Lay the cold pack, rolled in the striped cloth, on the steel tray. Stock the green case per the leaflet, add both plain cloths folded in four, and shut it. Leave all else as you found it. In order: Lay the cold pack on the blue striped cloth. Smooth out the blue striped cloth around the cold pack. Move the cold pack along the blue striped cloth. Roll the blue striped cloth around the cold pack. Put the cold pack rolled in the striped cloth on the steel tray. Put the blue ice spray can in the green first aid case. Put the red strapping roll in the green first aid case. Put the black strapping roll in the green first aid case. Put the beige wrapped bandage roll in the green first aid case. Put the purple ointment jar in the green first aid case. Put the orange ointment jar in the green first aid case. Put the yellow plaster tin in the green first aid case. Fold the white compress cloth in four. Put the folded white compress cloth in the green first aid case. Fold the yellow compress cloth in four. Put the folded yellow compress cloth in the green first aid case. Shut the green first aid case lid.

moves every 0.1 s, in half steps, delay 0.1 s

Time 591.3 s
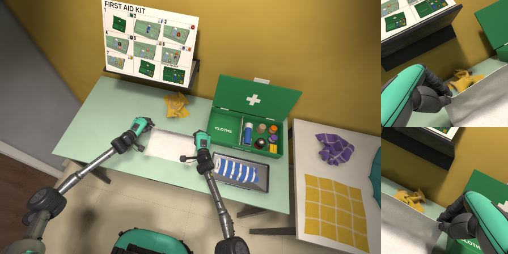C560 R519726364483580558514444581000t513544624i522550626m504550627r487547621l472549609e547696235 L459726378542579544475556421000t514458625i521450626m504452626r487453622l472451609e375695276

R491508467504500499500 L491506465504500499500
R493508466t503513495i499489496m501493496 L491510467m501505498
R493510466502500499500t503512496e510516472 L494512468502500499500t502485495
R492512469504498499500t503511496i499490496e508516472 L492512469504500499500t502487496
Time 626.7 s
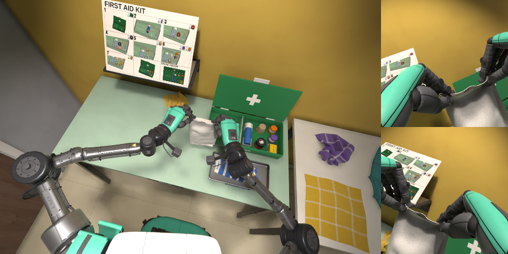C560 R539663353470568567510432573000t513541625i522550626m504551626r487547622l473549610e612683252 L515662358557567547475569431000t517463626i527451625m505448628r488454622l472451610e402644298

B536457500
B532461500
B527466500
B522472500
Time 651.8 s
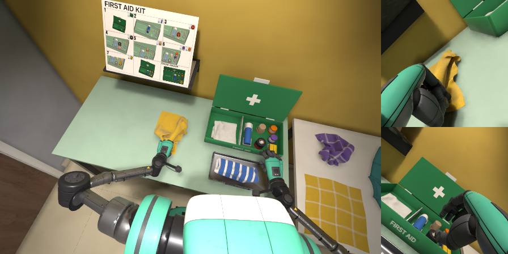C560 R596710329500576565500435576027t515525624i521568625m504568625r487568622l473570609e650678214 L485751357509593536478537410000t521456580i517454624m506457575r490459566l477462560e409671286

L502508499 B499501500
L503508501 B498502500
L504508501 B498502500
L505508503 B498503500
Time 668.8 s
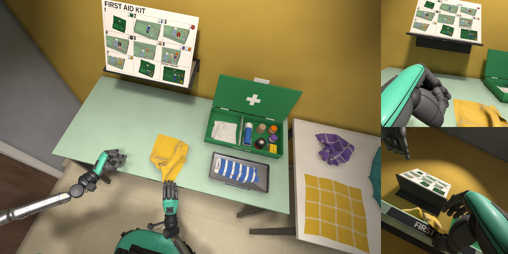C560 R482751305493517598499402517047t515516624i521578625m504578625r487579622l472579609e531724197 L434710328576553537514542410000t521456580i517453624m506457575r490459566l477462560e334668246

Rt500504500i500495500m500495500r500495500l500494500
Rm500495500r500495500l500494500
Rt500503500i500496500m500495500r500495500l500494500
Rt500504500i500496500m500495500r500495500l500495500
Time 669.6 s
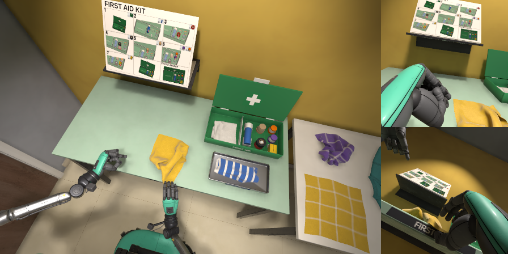C560 R482751305493517598499402517027t515524624i521568625m504566625r487566622l472566609e531724197 L434710328576553537514542410000t521456580i517453624m506457575r490459566l477462560e334668246

Rt500504500i500496500m500495500r500495500l500495500
Rt500504500i500496500m500495500r500495500l501495500
Rt500505500i500496500m500495500r500495500l501495500
Rt500505500i500496500m500495500r500494500l500495500
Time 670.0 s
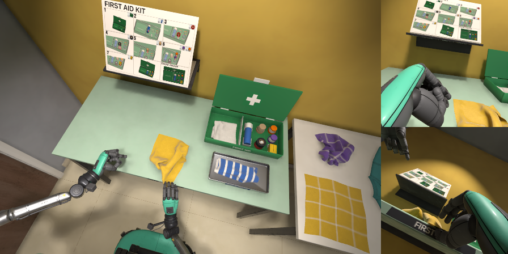C560 R482751305493517598499402517017t515529624i521563625m504560625r487560622l472560609e531724197 L434710328576553537514542410000t521456580i517453624m506457575r490459566l477462560e334668246

Rt500505500i500495500m500495500r500494500l500495500
Rt500505500i500495500m500495500r500494500l500495500
Rt500505500i500495500m500494500r500494500l500495500
Rt499505500i500495500m500494500r500494500l500495500
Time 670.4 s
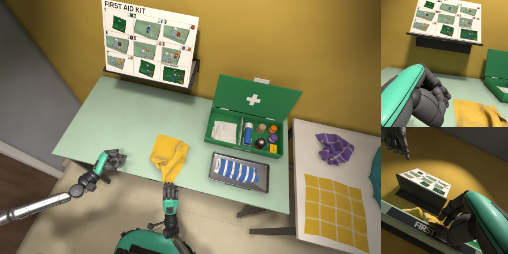C560 R482751305493517598499402517006t516534624i521558625m504554626r487554622l472554609e531724197 L434710328576553537514542410000t521456580i517453624m506457575r490459566l477462560e334668246

Rt499505500i500495500m500494500r500495500
Rt500505500i500495500
Rt500507500i500494499
Rt500509499i500494498
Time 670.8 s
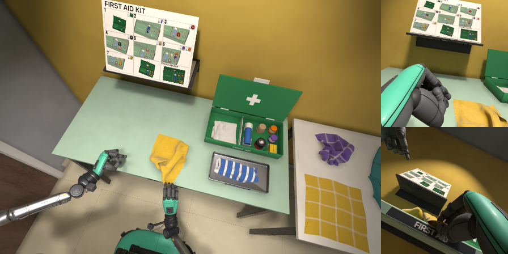C560 R482751305493517598499402517000t515537625i521552626m504549627r487547622l472549609e531724197 L434710328576553537514542410000t521456580i517453624m506457575r490459566l477462560e334668246

Rt500507498i500497499m501496498
Rt501514495i499493498m501494497
Rt501516494i499492497
Rt501516494i499491497m500494497
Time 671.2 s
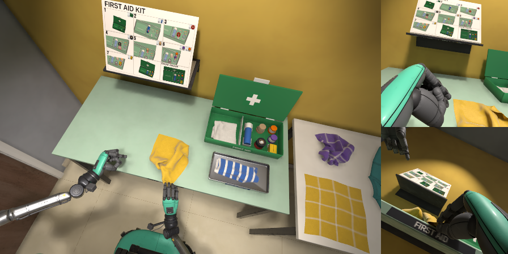C560 R482751305493517598499402517000t516539626i521551626m504549627r487547622l472549609e531724197 L434710328576553537514542410000t521456580i517453624m506457575r490459566l477462560e334668246

Rt501516494
Rt501517494
Rm501495497
Rt501518493i499491496
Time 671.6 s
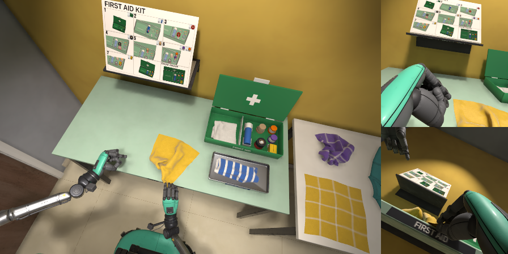C560 R482751305493517598499402517000t516539625i521551626m503547626r487547622l472549609e531724197 L434710328576553537514542410000t521456580i517453624m506457575r490459566l477462560e334668246

R500498500t501519493
Rm501495497
Rt501519493i499490496
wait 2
Rt501520493i500489496
Rt501520492i500488496m501494497
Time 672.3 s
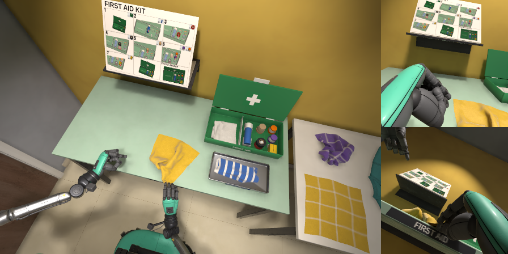C560 R482750305493517598499402517000t516540625i521552626m504548626r487547622l472549609e531724197 L434710328576553537514542410000t521456580i517453624m506457575r490459566l477462560e334668246

hold
Rt501521491
Rt501522491i497488495m500493496
Rt501523491
hold
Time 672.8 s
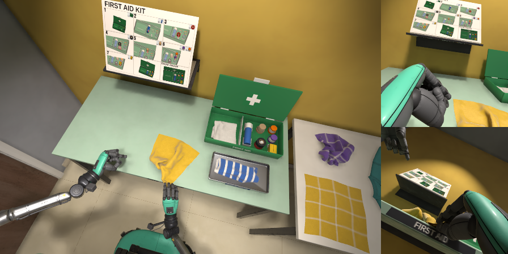C560 R482750305493517598499402517000t516540625i521551626m504548626r487547622l472549609e531724197 L434710328576553537514542410000t521456580i517453624m506457575r490459566l477462560e334668246

Rt502522492
Rt501515495i500491497m501496498
R500498500
R500490500499500498500
R503480501497500499500
R504466501496500501500
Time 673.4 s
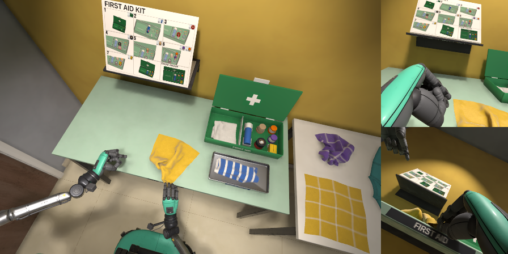C560 R482749305493518598498402518000t515540625i520551626m504548626r487547622l472549609e533724196 L434710328576553537514542410000t521456580i517453624m506457575r490459566l477462560e334668246

R505456503492500502500t501516494
R508450506490498503500m501495497
R511450509489496504500t501517493i500490496e520492479
R513450513489498504500
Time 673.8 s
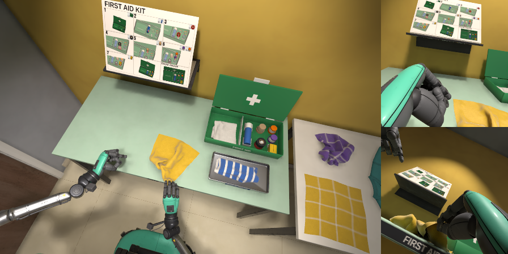C560 R484740306492524597500403524000t515540625i521551626m504548626r487547622l472549609e538722192 L434710328576553537514542410000t521456580i517453624m506457575r490459566l477462560e334668246

R513452515488498502500t501518493
R514452517490498501500t501519493m500494497
R513452515490498503500i498490496
R513452515489498504500t501520493
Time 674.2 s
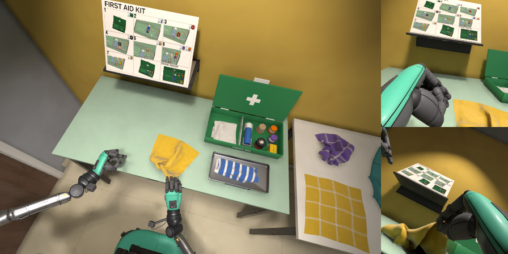C560 R486731309490531595501405531000t516540625i522551626m504548626r487547622l472549609e540721190 L434710328576553537514542410000t521456580i517453624m506457575r490459566l477462560e334668246

R511452515487498504500i498489496
R512452517487500504500t501520492
R512452517488500502500t501521492i498488495
R513452519488500502500
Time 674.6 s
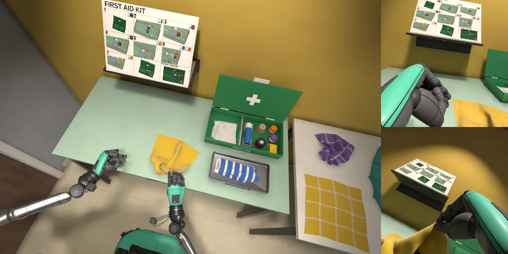C560 R489721313488541591504409541000t516541625i522551626m503548626r487547622l472549609e538722187 L434710328576553537514542410000t521456580i517453624m506457575r490459566l477462560e334668246

R513452519489500504500t501522491m501494497
R513452519487500504500t502522491i499487495
R513454521487500504500
R511456520486500502500i499486494m502493496
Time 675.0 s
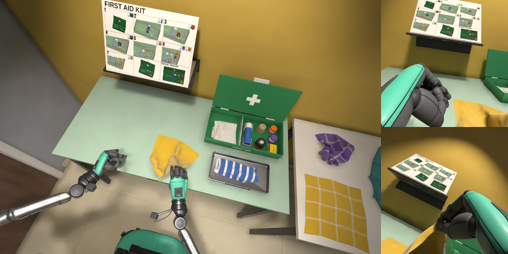C560 R491712317487547587505413548000t515541625i520552626m503548626r487547622l472549609e539721190 L434710328576553537514542410000t521456580i517453624m506457575r490459566l477462560e334668246

R513456519486500502500t502523490
R511454520486500502500t502524489i499485494
R510454518486500502500t503526489m501492496
R509454516486500502500t503527488i501483493
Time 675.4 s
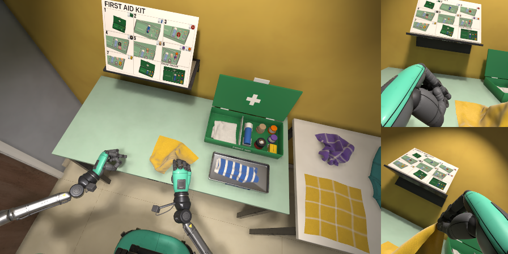C560 R494703321486555582507418557000t515542625i519552626m504548626r487547622l472549609e548715200 L434710328576553537514542410000t521456580i517453624m506457575r490459566l477462560e334668246

R509454516487500504500t503527487m500492495
R509452516487500504500
R511452515488500502500
R511452515488500502500
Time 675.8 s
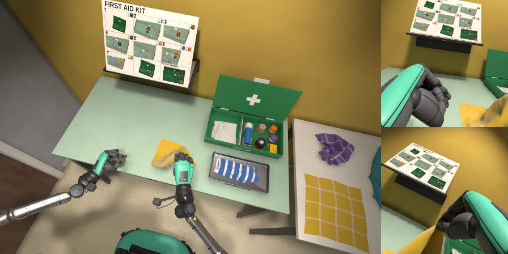C560 R496692325484564575510425565000t515542625i517552626m503546625r487547622l472549609e555707212 L434710328576553537514542410000t521456580i517453624m506457575r490459566l477462560e334668246

R509450516489500504500m502494497e518462541
R509450516489500504500e516462541
R509450516488500502500
R509452514488500502500
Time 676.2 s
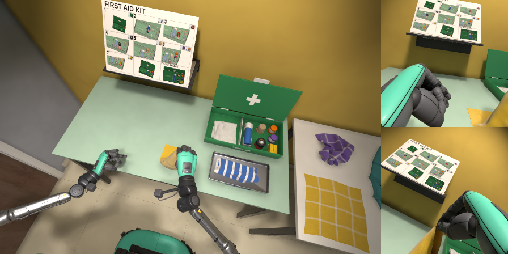C560 R498682328483570570511431572000t516542625i517552626m504546625r487547622l472549609e558699221 L434710328576553537514542410000t521456580i517453624m506457575r490459566l477462560e334668246

R508448510489500504500m501493496
R505450509489500504500
R504450507488500502500
R501450504490500501500
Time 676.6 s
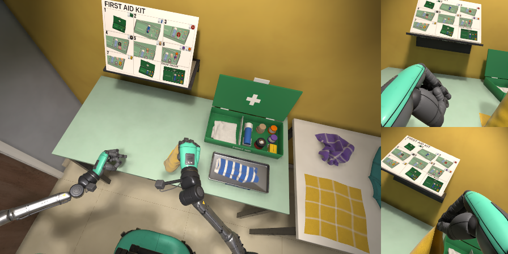C560 R499672330481575563513438577000t516542625i517552626m504546625r487547622l472549609e558693229 L434710328576553537514542410000t521456580i517453624m506457575r490459566l477462560e334668246

R501448502492500502500
R500448500494500502500
R502450499494500502500
R500450500494498500500e498464526
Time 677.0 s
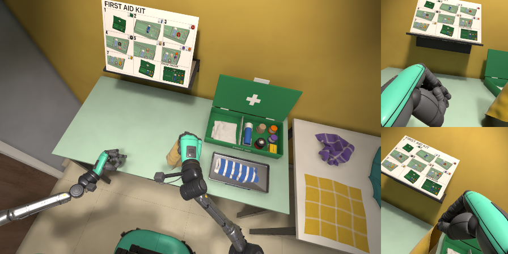C560 R500661331480578559514443581000t516542625i517552626m504546625r487547622l472549609e556687235 L434710328576553537514542410000t521456580i517453624m506457575r490459566l477462560e334668246

R500454500494500500500
R500466500496500501500
R500482500
R500492500498500501500
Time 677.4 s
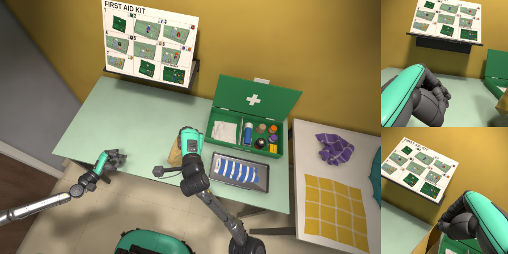C560 R499653330479580556514446583000t516542624i517552626m504546625r487547622l472549609e556682239 L434710328576553537514542410000t521456580i517453624m506457575r490459566l477462560e334668246

hold
hold
hold
hold
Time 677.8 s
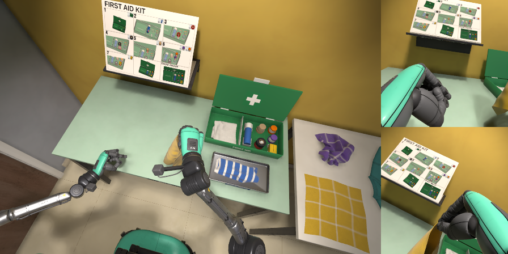C560 R500653331479581555514447583000t516542624i517552626m504546625r487547622l472549609e555681239 L434710328576553537514542410000t521456580i517453624m506457575r490459566l477462560e334668246

hold
hold
hold
hold
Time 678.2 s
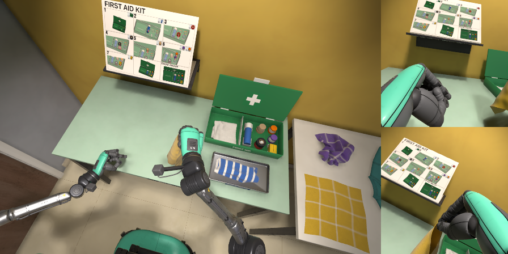C560 R500653331479581555514447583000t516542624i517552626m504546625r487547622l472549609e555681239 L434710328576553537514542410000t521456580i517453624m506457575r490459566l477462560e334668246

hold
hold
hold
hold
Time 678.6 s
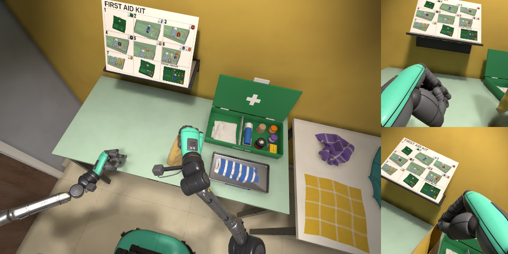C560 R500653330479581555514447583000t516542624i517552626m504546625r487547622l472549609e555681239 L434710328576553537514542410000t521456580i517453624m506457575r490459566l477462560e334668246

hold
hold
hold
hold
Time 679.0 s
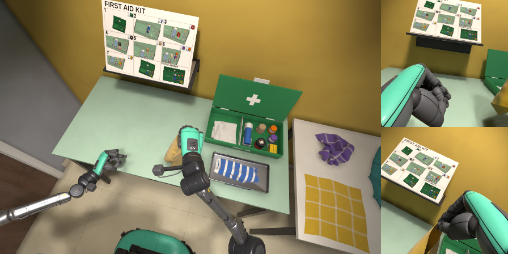C560 R500653331479581555514447583000t516542624i517552626m504546625r487547622l472549609e555681239 L434710328576553537514542410000t521456580i517453624m506457575r490459566l477462560e334668246

hold
hold
hold
hold
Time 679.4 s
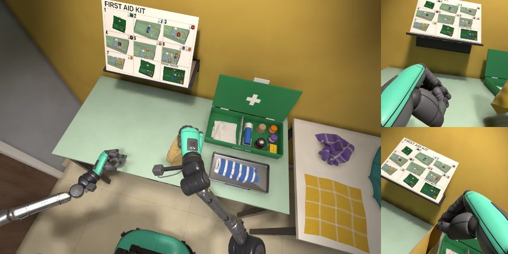C560 R500653331479581555514447583000t516542624i517552626m504546625r487547622l472549609e555681239 L434710328576553537514542410000t521456580i517453624m506457575r490459566l477462560e334668246

hold
hold
hold
hold
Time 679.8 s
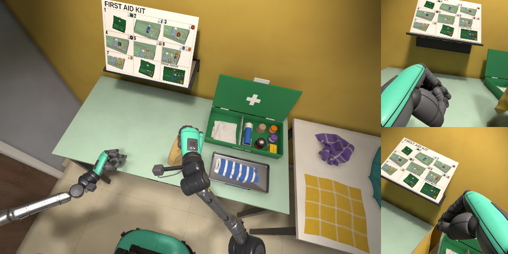C560 R500653331479581555514447583000t516542624i517552626m504546625r487547622l472549609e555681239 L434710328576553537514542410000t521456580i517453624m506457575r490459566l477462560e334668246

hold
hold
hold
hold
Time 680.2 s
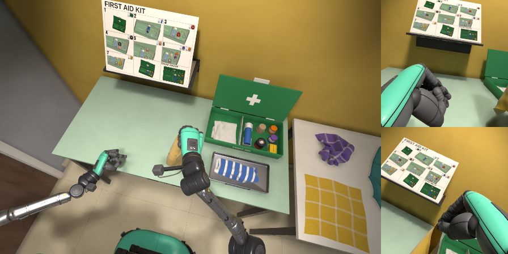C560 R500653331479581555514447583000t516542624i517552626m504546625r487547622l472549609e555681239 L434710328576553537514542410000t521456580i517453624m506457575r490459566l477462560e334668246

hold
hold
hold
hold
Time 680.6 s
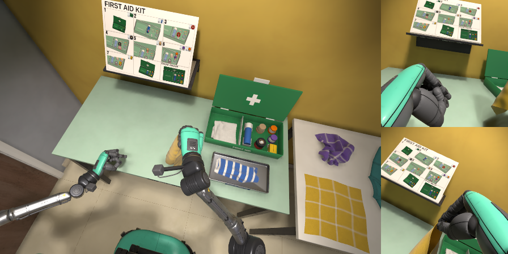C560 R500653331479581555514447583000t516542624i517552626m504546625r487547622l472549609e555681239 L434710328576553537514542410000t521456580i517453624m506457575r490459566l477462560e334668246

hold
hold
hold
hold
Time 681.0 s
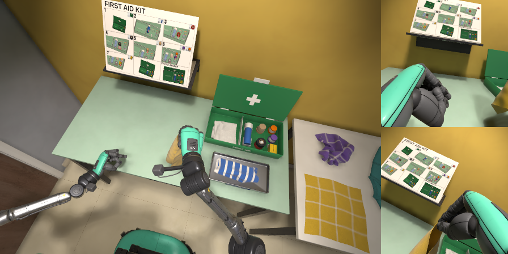C560 R500653331479581555514447583000t516542624i517552626m504546625r487547622l472549609e555681239 L434710328576553537514542410000t521456580i517453624m506457575r490459566l477462560e334668246

hold
hold
hold
hold
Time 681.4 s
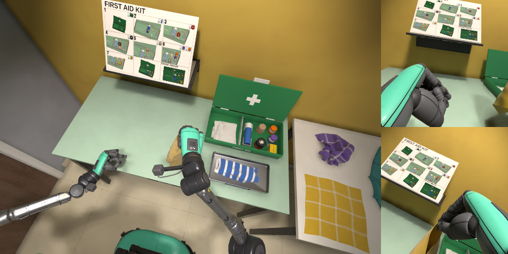C560 R500653331479581555514447583000t516542624i517552626m504546625r487547622l472549609e555681239 L434710328576553537514542410000t521456580i517453624m506457575r490459566l477462560e334668246

hold
hold
hold
hold
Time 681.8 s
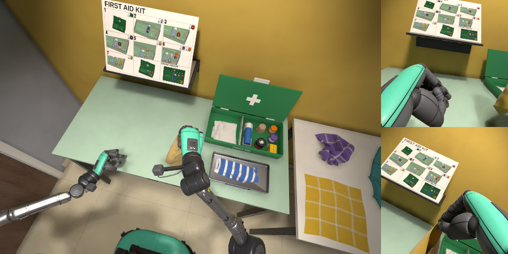C560 R500653331479581555514447583000t516542624i517552626m504546625r487547622l472549609e555681239 L434710328576553537514542410000t521456580i517453624m506457575r490459566l477462560e334668246

hold
hold
hold
hold
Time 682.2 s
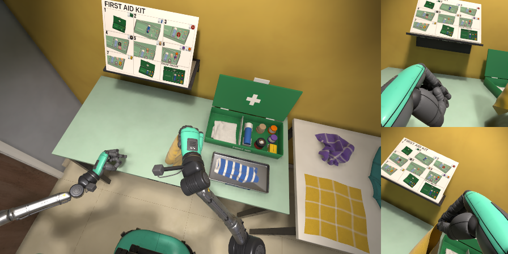C560 R500653331479581555514447583000t516542624i517552626m504546625r487547622l472549609e555681239 L434710328576553537514542410000t521456580i517453624m506457575r490459566l477462560e334668246

hold
hold
hold
hold
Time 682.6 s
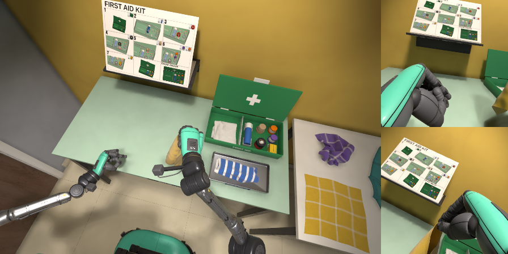C560 R500653331479581555514447583000t516542624i517552626m504546625r487547622l472549609e555681239 L434710328576553537514542410000t521456580i517453624m506457575r490459566l477462560e334668246

hold
hold
hold
hold
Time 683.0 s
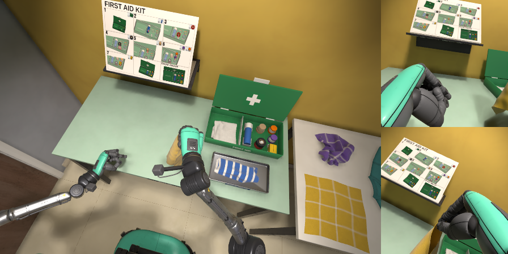C560 R500653331479581555514447583000t516542624i517552626m504546625r487547622l472549609e555681239 L434710328576553537514542410000t521456580i517453624m506457575r490459566l477462560e334668246

hold
hold
hold
hold
hold
